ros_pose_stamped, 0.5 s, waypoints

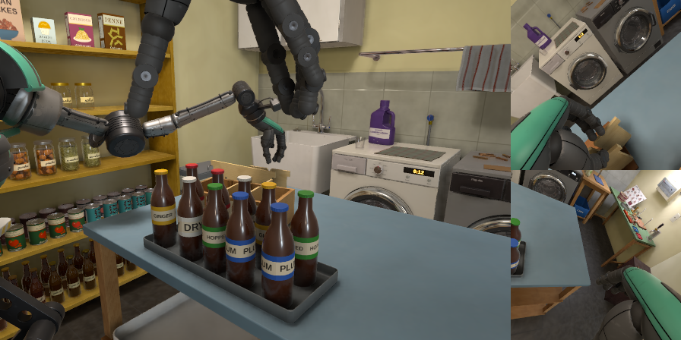R 399 -300 356, 0 0 -100, 100 0 0, 96, tips 15 -12 123, 21 106 124, 4 106 125, -13 107 122, -28 104 102. L 666 401 148, 1 1 -100, -87 -50 -1, 19, tips 15 -30 124, 23 -64 125, 6 -64 125, -10 -40 66, -21 -39 59. Base. Camera 359 -559 368, 25 94 -25, 97 -25 1
right_pose: {position: {x: 0.3995, y: -0.2998, z: 0.3557}, orientation: {x: -0.708, y: -0.707, z: 0.000, w: 0.000}}
right_gripper: {position: 0.0960}
right_thumb: {thumb_x: 0.0150, thumb_y: -0.0120, thumb_z: 0.1231}
right_index: {index_x: 0.0211, index_y: 0.1056, index_z: 0.1242}
right_middle: {middle_x: 0.0040, middle_y: 0.1063, middle_z: 0.1253}
right_ring: {ring_x: -0.0125, ring_y: 0.1067, ring_z: 0.1216}
right_little: {little_x: -0.0281, little_y: 0.1044, little_z: 0.1022}
left_pose: {position: {x: 0.6664, y: 0.4010, z: 0.1482}, orientation: {x: -0.866, y: 0.500, z: -0.003, w: 0.005}}
left_gripper: {position: 0.0185}
left_thumb: {thumb_x: 0.0147, thumb_y: -0.0301, thumb_z: 0.1240}
left_index: {index_x: 0.0234, index_y: -0.0635, index_z: 0.1253}
left_middle: {middle_x: 0.0064, middle_y: -0.0638, middle_z: 0.1254}
left_ring: {ring_x: -0.0096, ring_y: -0.0400, ring_z: 0.0658}
left_little: {little_x: -0.0211, little_y: -0.0394, little_z: 0.0593}
base: {forward: 0.0000, left: 0.0000, turn_left: 0.000}

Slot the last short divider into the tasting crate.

right_pose: {position: {x: 0.3994, y: -0.2996, z: 0.3556}, orientation: {x: -0.707, y: -0.707, z: 0.000, w: 0.000}}
left_pose: {position: {x: 0.6929, y: 0.4211, z: 0.1385}, orientation: {x: -0.928, y: 0.373, z: -0.006, w: -0.002}}
left_gripper: {position: 0.0184}
left_thumb: {thumb_x: 0.0149, thumb_y: -0.0306, thumb_z: 0.1241}
left_index: {index_x: 0.0234, index_y: -0.0636, index_z: 0.1253}
left_middle: {middle_x: 0.0064, middle_y: -0.0634, middle_z: 0.1253}
left_ring: {ring_x: -0.0097, ring_y: -0.0400, ring_z: 0.0651}
left_little: {little_x: -0.0216, little_y: -0.0393, little_z: 0.0588}
base: {forward: 0.0001, left: 0.0001, turn_left: 0.000}
